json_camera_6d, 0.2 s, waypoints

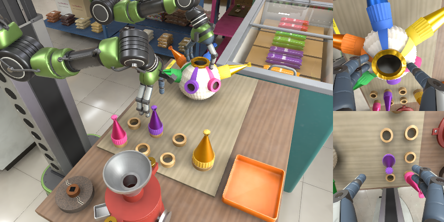R -43 -34 793, 2 73 69, -44 62 -64, 102, tips 0 -60 146, 12 59 147, -12 59 146. L 134 -197 958, 3 72 69, 75 44 -50, 84, tips 0 51 146, 12 -51 146, -12 -50 147. Base. Camera 688, -3 -72 -69
{"right": {"position": [-0.043, -0.034, 0.793], "rotation": [0.896, 0.291, -0.336, -0.444, 0.624, -0.643], "gripper": 0.102, "thumb": [0.000, -0.060, 0.146], "index": [0.012, 0.059, 0.147], "middle": [-0.012, 0.059, 0.146]}, "left": {"position": [0.134, -0.197, 0.958], "rotation": [0.664, -0.529, 0.528, 0.747, 0.442, -0.497], "gripper": 0.084, "thumb": [0.000, 0.051, 0.146], "index": [0.012, -0.051, 0.146], "middle": [-0.012, -0.050, 0.147]}, "base": [0.000, 0.000, 0.000]}

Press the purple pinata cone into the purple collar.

{"right": {"position": [-0.042, 0.002, 0.827], "rotation": [0.899, 0.278, -0.338, -0.436, 0.634, -0.639], "gripper": 0.079, "thumb": [0.000, -0.048, 0.146], "index": [0.012, 0.046, 0.147], "middle": [-0.012, 0.046, 0.146]}, "left": {"position": [0.134, -0.196, 0.956], "rotation": [0.669, -0.527, 0.523, 0.742, 0.445, -0.501], "gripper": 0.061, "thumb": [0.000, 0.039, 0.146], "index": [0.012, -0.038, 0.147], "middle": [-0.012, -0.037, 0.147]}, "base": [0.000, 0.000, 0.000]}
